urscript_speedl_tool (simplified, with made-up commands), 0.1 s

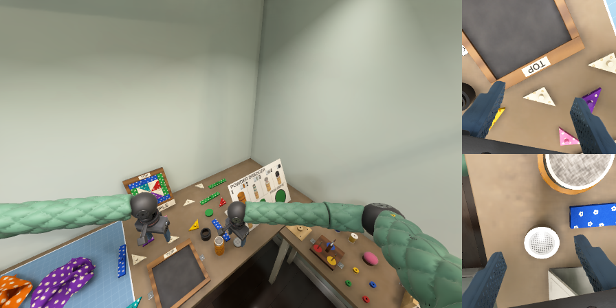R 29 775 412, 0 100 0, -72 0 69, 73. L -303 653 350, 0 100 0, -100 0 10, 70. Base. Camera 1645, 0 55 83, 100 0 0

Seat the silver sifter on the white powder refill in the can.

right: speedl(in_tool([-0.045, -0.006, 0.153, 0.03, 0.02, 0.00]), a=5)
right: rq_move(106)
left: speedl(in_tool([0.000, 0.000, 0.000, 0.00, 0.00, 0.00]), a=5)
left: rq_move(92)
set_base([0.000, 0.000, 0.00])
